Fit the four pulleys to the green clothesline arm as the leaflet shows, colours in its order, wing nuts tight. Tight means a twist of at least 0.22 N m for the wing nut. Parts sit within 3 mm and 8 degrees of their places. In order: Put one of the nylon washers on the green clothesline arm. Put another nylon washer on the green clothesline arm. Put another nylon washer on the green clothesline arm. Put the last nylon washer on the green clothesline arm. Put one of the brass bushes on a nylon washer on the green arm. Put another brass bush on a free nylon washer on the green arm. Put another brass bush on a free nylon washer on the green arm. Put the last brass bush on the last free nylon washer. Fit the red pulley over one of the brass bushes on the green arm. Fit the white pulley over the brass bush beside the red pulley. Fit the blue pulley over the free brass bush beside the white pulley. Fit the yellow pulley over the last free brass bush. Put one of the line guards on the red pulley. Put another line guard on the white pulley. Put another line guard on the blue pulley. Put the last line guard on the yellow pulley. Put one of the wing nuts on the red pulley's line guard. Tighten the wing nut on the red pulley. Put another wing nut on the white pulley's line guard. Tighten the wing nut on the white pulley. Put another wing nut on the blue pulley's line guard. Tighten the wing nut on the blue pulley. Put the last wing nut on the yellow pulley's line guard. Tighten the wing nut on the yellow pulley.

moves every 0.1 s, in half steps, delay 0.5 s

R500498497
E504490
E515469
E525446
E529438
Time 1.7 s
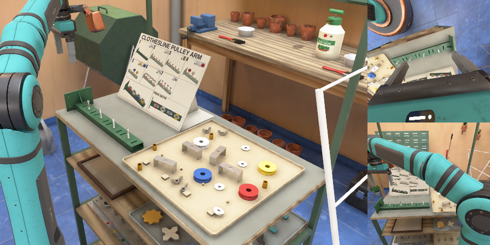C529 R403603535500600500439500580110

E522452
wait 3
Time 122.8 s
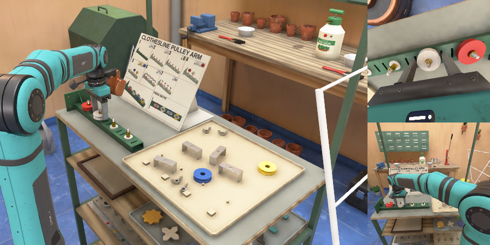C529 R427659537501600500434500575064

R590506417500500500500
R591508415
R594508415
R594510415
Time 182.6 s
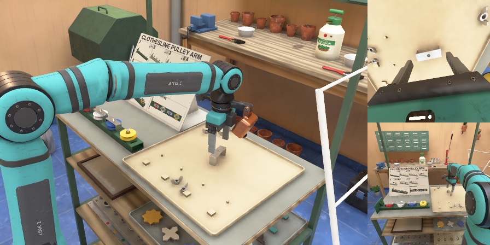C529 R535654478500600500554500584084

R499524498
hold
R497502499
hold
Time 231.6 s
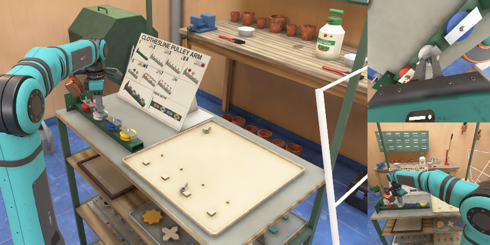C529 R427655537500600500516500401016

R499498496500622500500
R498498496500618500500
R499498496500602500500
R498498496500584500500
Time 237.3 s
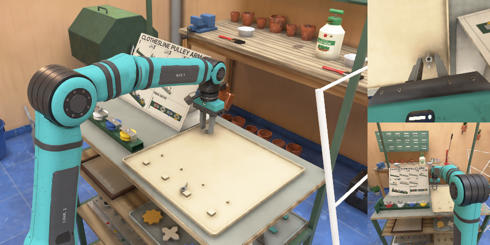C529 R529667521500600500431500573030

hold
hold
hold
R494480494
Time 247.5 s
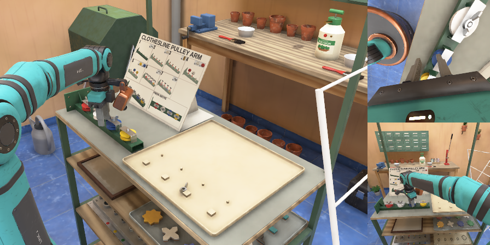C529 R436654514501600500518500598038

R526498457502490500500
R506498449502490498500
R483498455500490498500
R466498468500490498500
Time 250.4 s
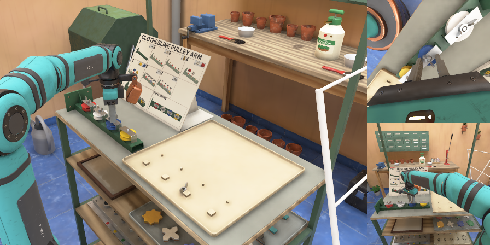C529 R443655519500600500484500599016

R500498498500600500500
R500498498500616500500
R500498498500618500500
R499498498500620500500
R499498498500610500500
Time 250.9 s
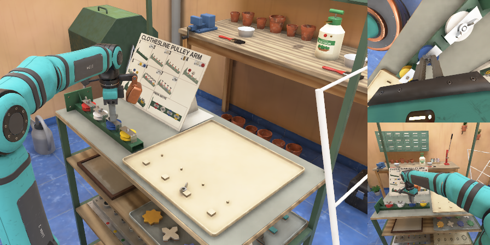C529 R443655519500600500492500600016

R500498497500592500500
R500498497500576500500
R499498497500568500500
R501498498500554500500
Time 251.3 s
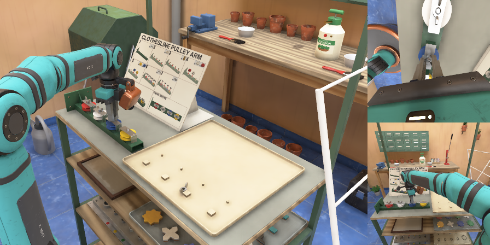C529 R443655519500600500552500585016

R501498498500532500500
hold
hold
hold
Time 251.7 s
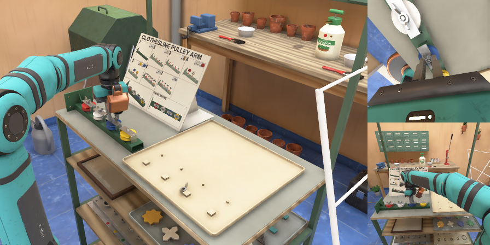C529 R443655519500600500592500540016

R500498498500504500516
hold
hold
hold
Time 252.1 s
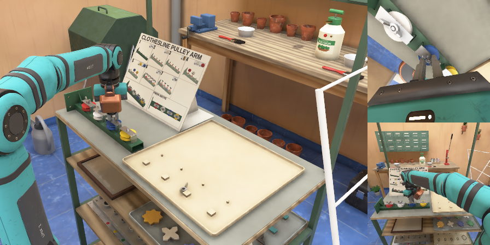C529 R443655519500600500598500518016

R500494488500498500521
R503488472500494500500
R509478445502488500500
R517472416502482498500
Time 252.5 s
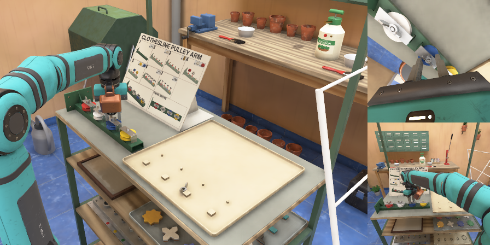C529 R443655519500600500599500517032

R531472396500476498500
R544476391500474500500
R559486394498474499500
R570496401500474500500
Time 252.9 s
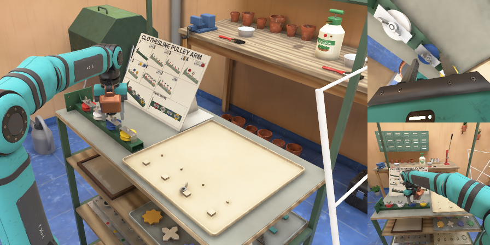C529 R443654518500600499598500518053

R578506405498474499500
R582510409498474499500
R585512410499474497500
R587510412499474497500
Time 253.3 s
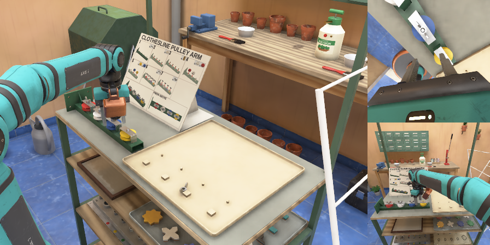C529 R450649499500600501594500533053

R586512411499474497500
R586512413498474499500
R586512411498474499500
R587512413498474496500
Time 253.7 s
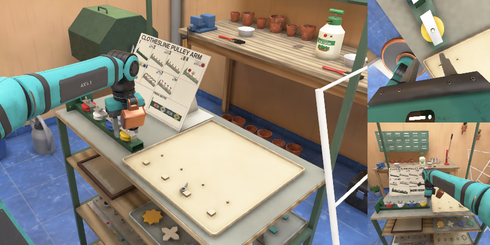C529 R464650482499600500588501548053

R587512411498474496500
R586512411497472497500
R584512414499474499500
R578510422499476499500
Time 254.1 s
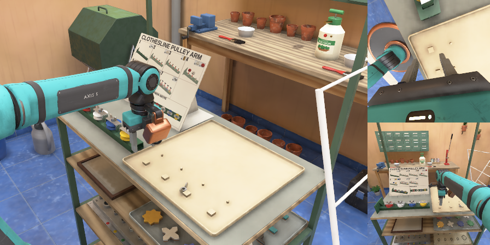C529 R478653468499600501580500561053

R563508436499482498500
R544504452498486497500
R524502472
R511500487499496498500
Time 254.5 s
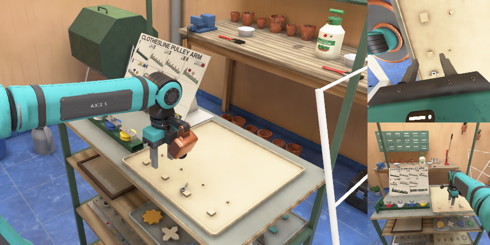C529 R495655450499600501566500575053

R504500495
hold
hold
hold
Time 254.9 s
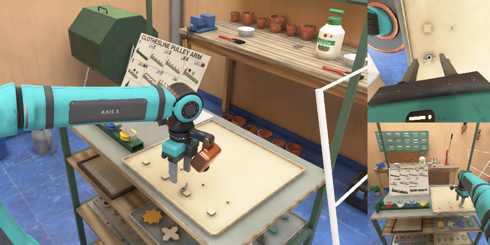C529 R506657439500600501558500582053

hold
hold
R498498501
hold
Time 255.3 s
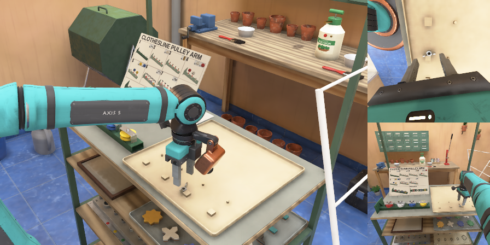C529 R507657438500600500557500582053

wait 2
R499510498
R499522498
R499536498
R499540498
R500536500
R500526500
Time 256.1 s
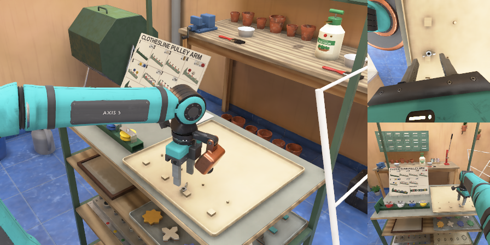C529 R507657438500600500557500582053

R499512498
hold
hold
R497498499500500500475
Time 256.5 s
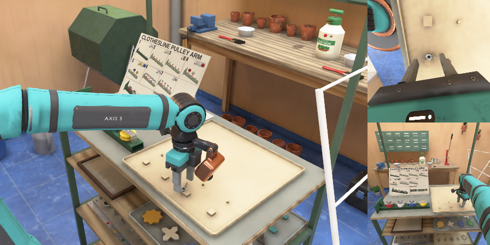C529 R507665438500600500557500582053

hold
hold
hold
hold
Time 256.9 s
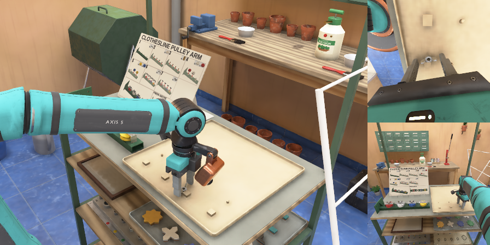C529 R507666438500600500557500582053

hold
R497480502500498500500
R491466508500496500500
R481460522500484500500
R470468535500470500500
R464476544500460500500
R462480547502456499500
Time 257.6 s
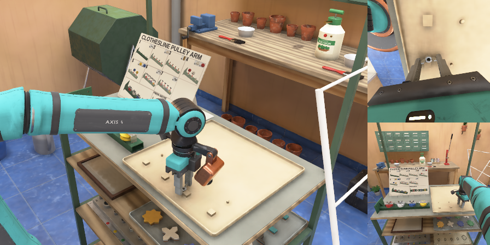C529 R507666438500600500557500582038

R461482547502456499500
R461482548503456501500
R460484548501458502500
R462484548500458502500
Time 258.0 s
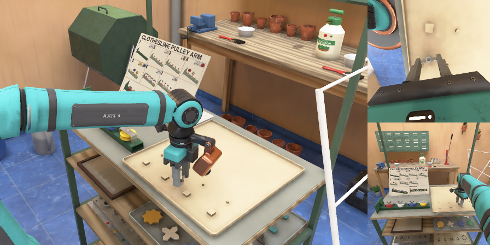C529 R504660443500600500546500589038

R461484549500458500500
R460482548502456500500
R459482547502456500500
R460484548502456500500
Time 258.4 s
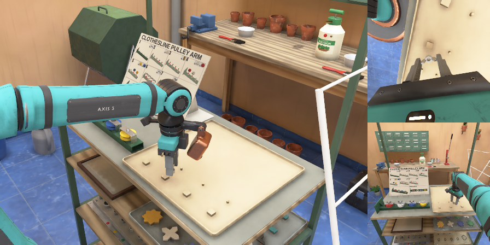C529 R497658451500600500523500597038

R462484548500458500500
R462484548500458502500
R461482548501458502500
R461484548502456501500
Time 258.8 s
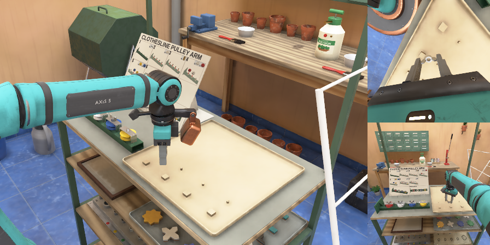C529 R490655461501600500492500600038

R461484549502456501500
R461484547502458501500
R461484547502458501500
R460484548500458500500
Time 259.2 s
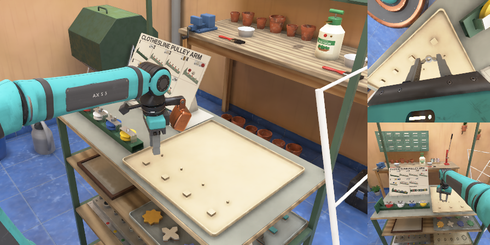C529 R483652470500600499465501594038

R462482549500456500500
R461482549500456500500
R462484547501456501500
R461484547501458502500
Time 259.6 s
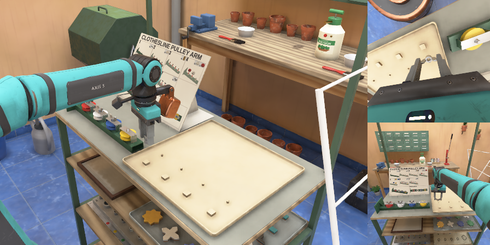C529 R476649479500600500441500581038

R460482548501458502500
R460484546501458502500
R463492542501462502500
R470502537500470500500
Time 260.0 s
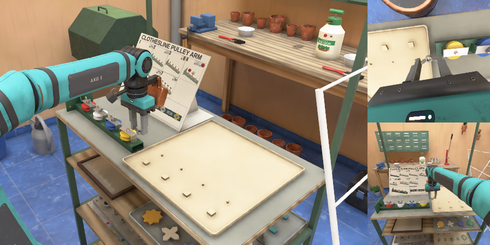C529 R469646488501600500421501561038

R479514525500482500500
R487522512
R495518504
hold
